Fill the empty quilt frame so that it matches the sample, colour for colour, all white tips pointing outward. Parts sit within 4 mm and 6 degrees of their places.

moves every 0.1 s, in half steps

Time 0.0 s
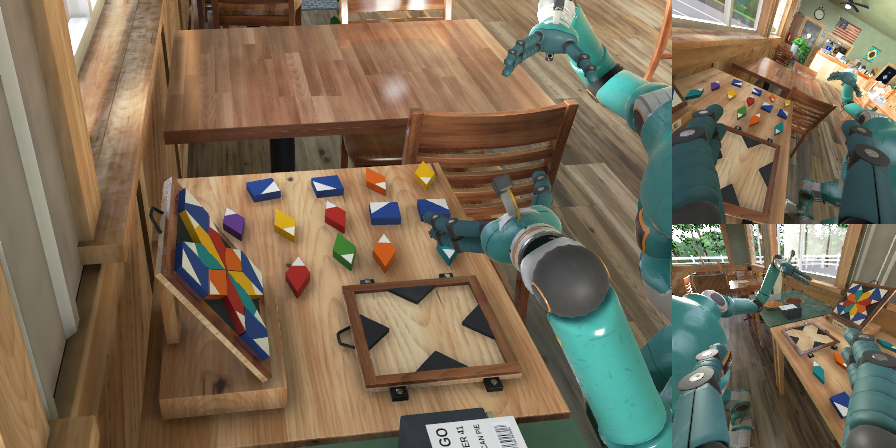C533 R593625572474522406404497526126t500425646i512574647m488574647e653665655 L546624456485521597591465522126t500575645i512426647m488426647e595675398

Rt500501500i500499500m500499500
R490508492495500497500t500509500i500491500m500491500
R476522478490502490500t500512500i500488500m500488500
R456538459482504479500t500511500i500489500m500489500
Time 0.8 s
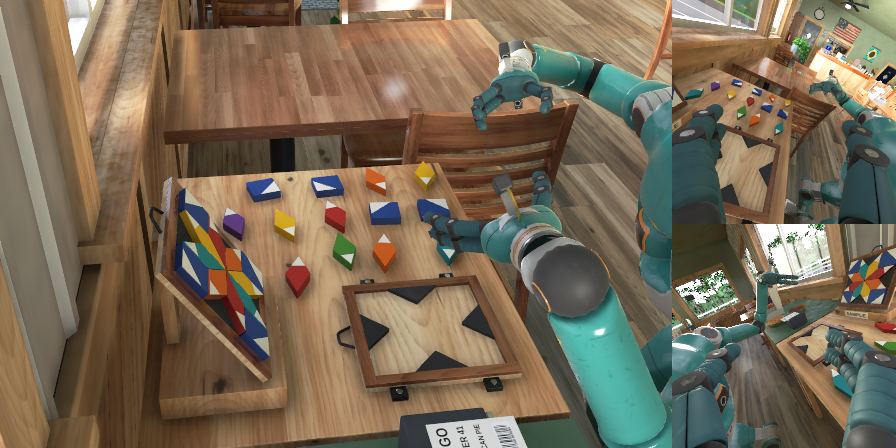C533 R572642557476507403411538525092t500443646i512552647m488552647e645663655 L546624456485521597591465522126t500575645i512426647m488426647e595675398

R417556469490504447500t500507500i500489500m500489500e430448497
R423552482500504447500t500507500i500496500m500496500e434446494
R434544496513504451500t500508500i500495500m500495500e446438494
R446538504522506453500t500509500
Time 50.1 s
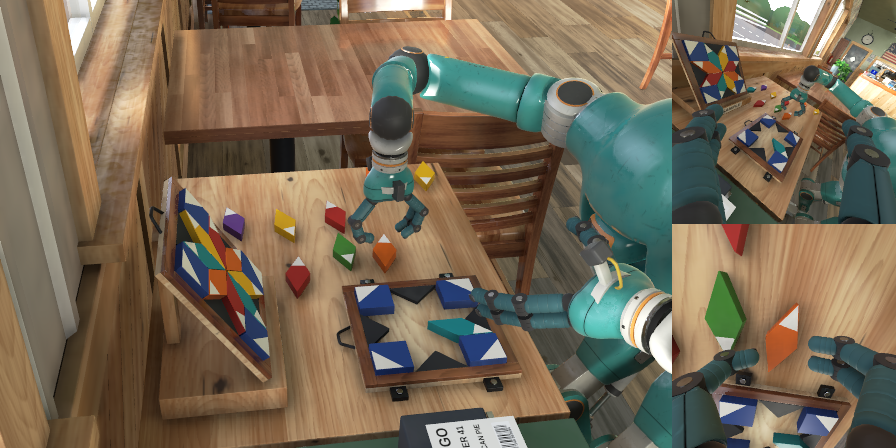C533 R520689532501600499593500538048t500466630i512531631m488532631e534639605 L553624423451521585577465553126t500575645i512426647m488426647e620674386

R496500503
hold
hold
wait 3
R500514500500506502500
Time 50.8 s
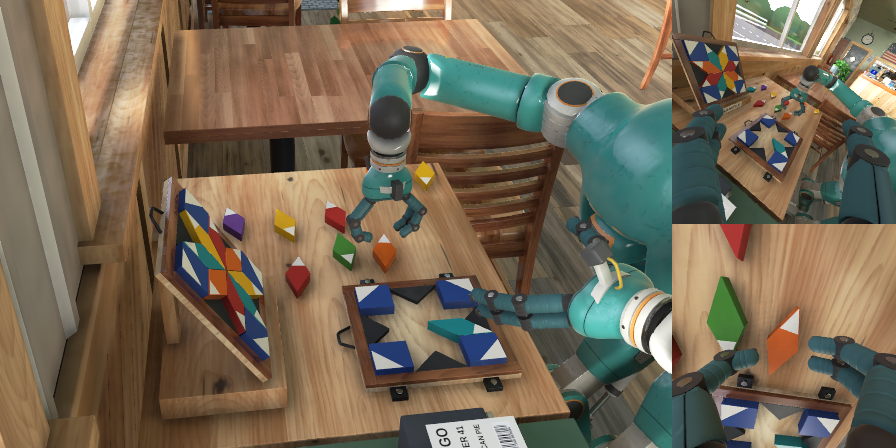C533 R519689533500600500593500538048t500466630i512531631m488532631e534639605 L553624423451521585577465553126t500575645i512426647m488426647e620674386

R498526500500508502500
R498530500500506500500
R500524500
R500516500
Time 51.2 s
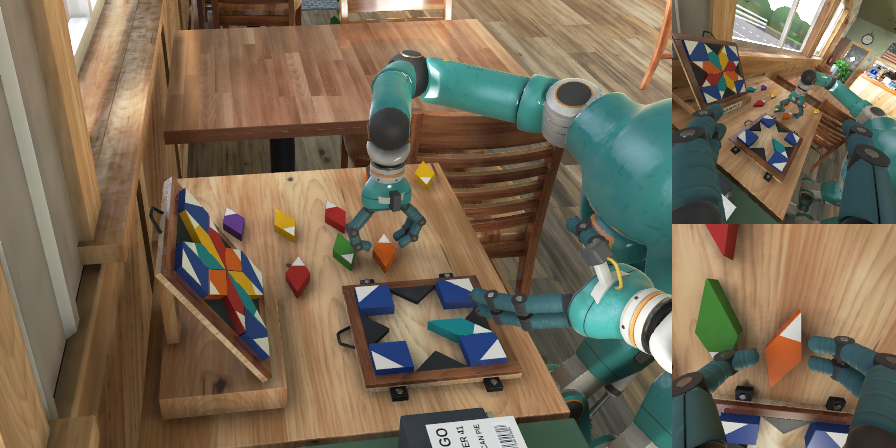C533 R519694533500600500594500533048t500466630i512531631m488532631e534641606 L553624423451521585577465553126t500575645i512426647m488426647e620674386

R500508498t500504500i500496500m500496500
Ri500495500m500495500
R500502500i500495500m500495500
Rt500504499i500495500m500495500
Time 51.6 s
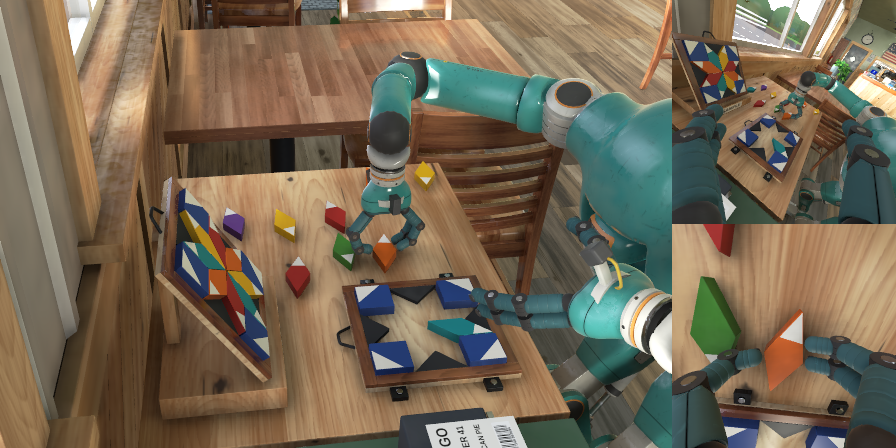C533 R519696532500600500594500533042t500469630i512528631m488529631e534642605 L553624423451521585577465553126t500575645i512426647m488426647e620674386

Rt500506499i500495500m500495500
Ri500495500m500495500
Rt500499500i500499500m500498500
Rt500500499i500498499m500498499
R500498500t500502498i500497498m500498498
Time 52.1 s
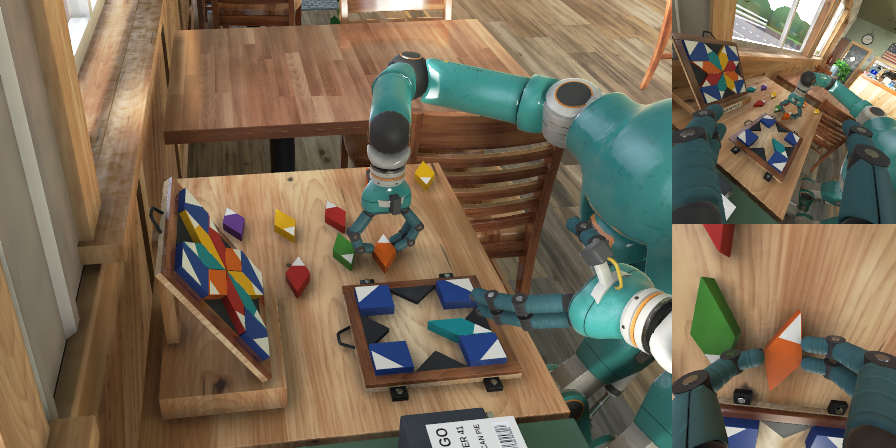C533 R519696533500600500594500534036t500472630i512524631m488525631e534642605 L553624423451521585577465553126t500575645i512426647m488426647e620674386

R500482500i500498499
R500466498t500504499i500497499m500497499
R505462485500502500500i500497499
R514464469500504500500t500504499i500496499m500496499
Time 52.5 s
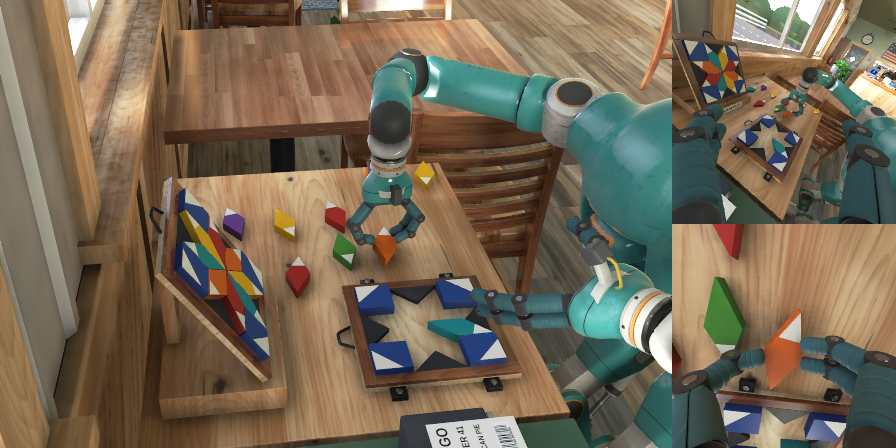C533 R520690531500600500594500533033t500473629i512523630m488524630e533639604 L553624423451521585577465553126t500575645i512426647m488426647e620674386

R522472445500508500500t500505499
R529482427502512500500t500506498i500495499m500495499
R533492416502514500500
R535500416500514500500
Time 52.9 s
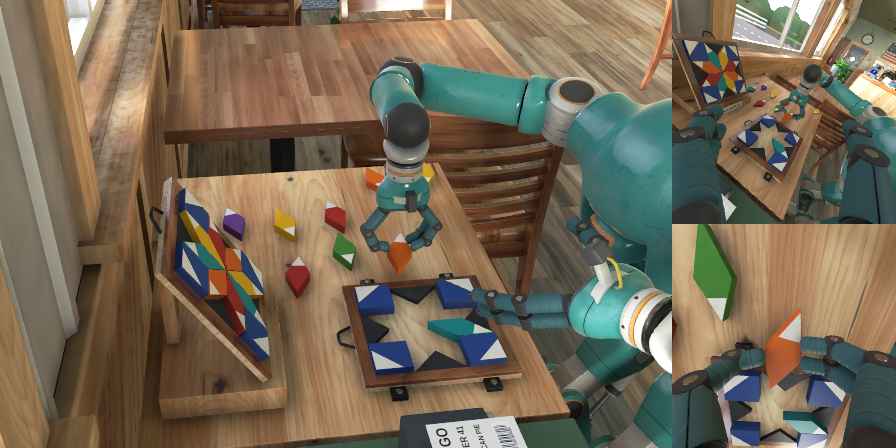C533 R526685516500600501597500525033t500473630i512523631m488523631e528639589 L553624423451521585577465553126t500575645i512426647m488426647e620674386

R535504416498514500500e485496417
R534504418498514500500e489498419
R529502429500512500500e493502430
R524504443500508500500
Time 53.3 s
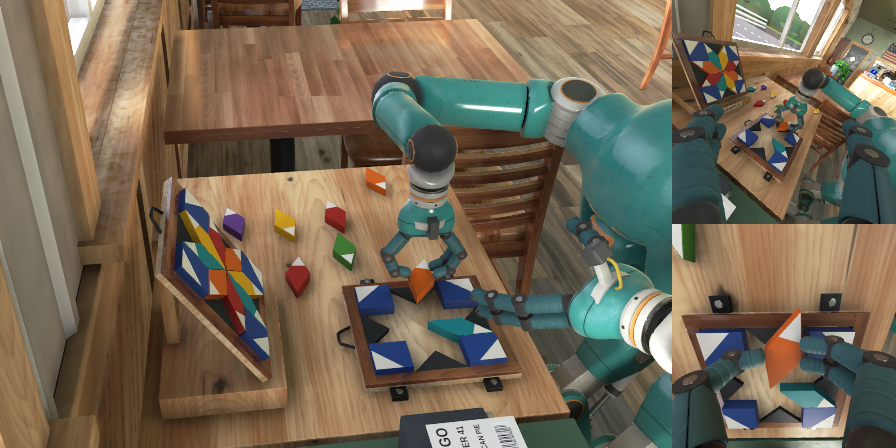C533 R532686501500600500599500516033t500473630i512523631m488523631e525639572 L553625423451521585577465553126t500575645i512426647m488426647e620674386

R517502460498506500500
R510502478
hold
hold
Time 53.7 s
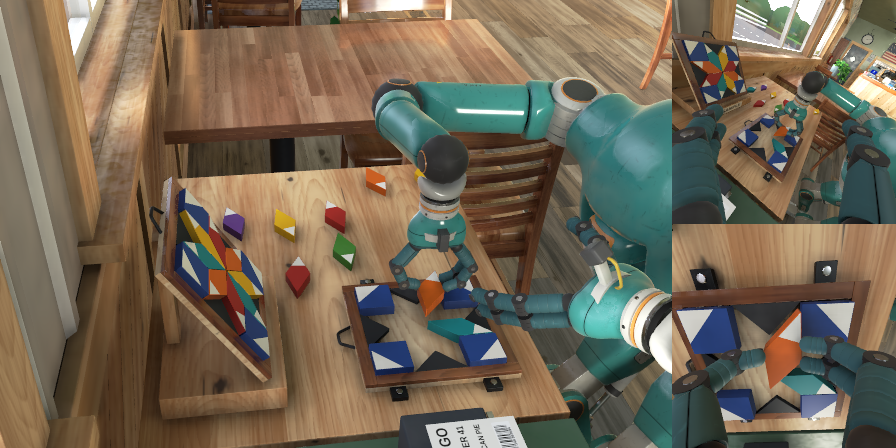C533 R535687493500600500599500512033t500473630i512523631m488523631e525640566 L553624423451521585577465553126t500575645i512426647m488426647e620674386

hold
R500500500
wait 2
R500502500
R500506500500502498500
R500510498
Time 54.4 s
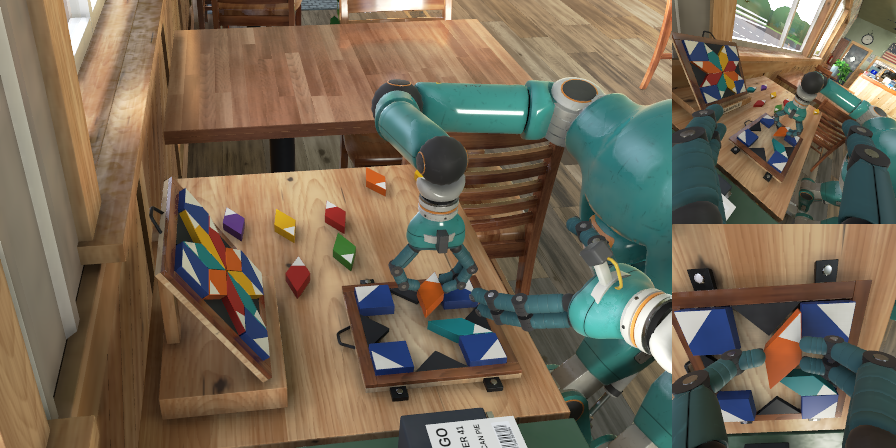C533 R535687493500600500599500512033t500473630i512523631m488523631e525640566 L553624423451521585577465553126t500575645i512426647m488426647e620674386

R500510498500502500500
R502510500
R504510499
R504510499
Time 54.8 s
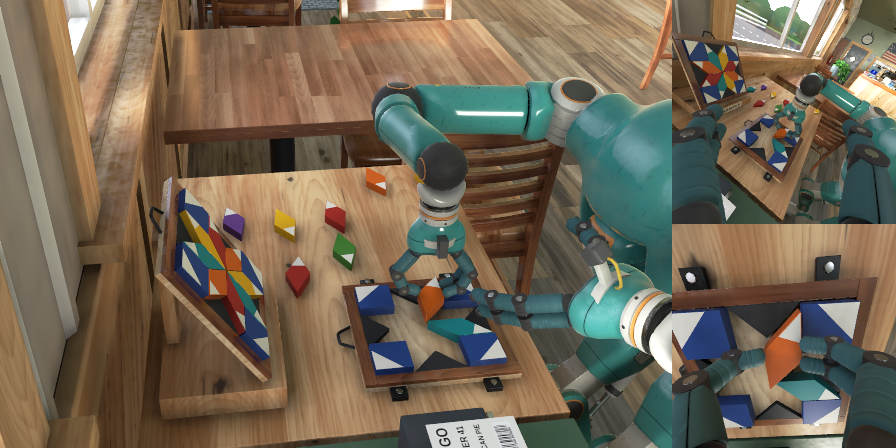C533 R536690493500600500599500511033t500473630i512523631m488523631e525641566 L553624423451521585577465553126t500575645i512426647m488426647e620674386

R502512500
R500512502
R501508506
R501504508
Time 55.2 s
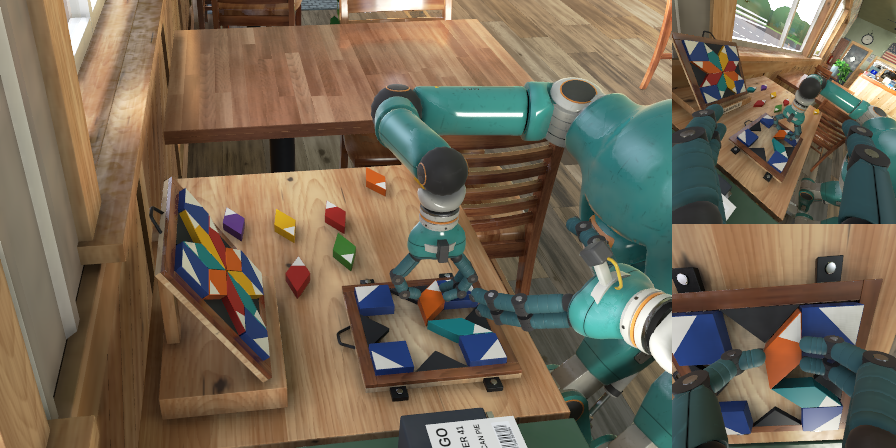C533 R536692493500600500599500511033t500473630i512523631m488523631e525642567 L553624423451521585577465553126t500575645i512426647m488426647e620674386

hold
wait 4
R500498500t500503499i500497499m500497499
Rt500499500i500499500m500499500
R500496500t500498500i500502500m500502500
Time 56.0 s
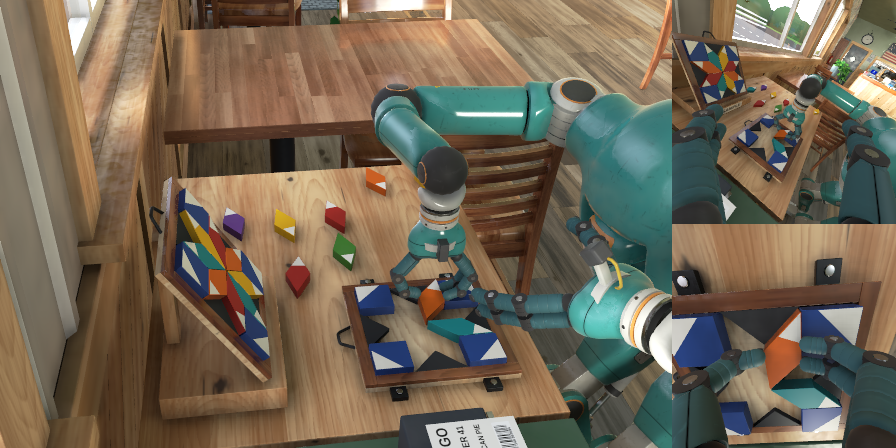C533 R536692494500600500599500511033t500473630i512523631m488523631e525642567 L553624423451521585577465553126t500575645i512426647m488426647e620674386

R500492500t500497500i500503500m500503500
R500478502t500495500i500508500m500507500
R499468504t500495500i500508500m500508500
R490474520502502500500t500497500m500506500
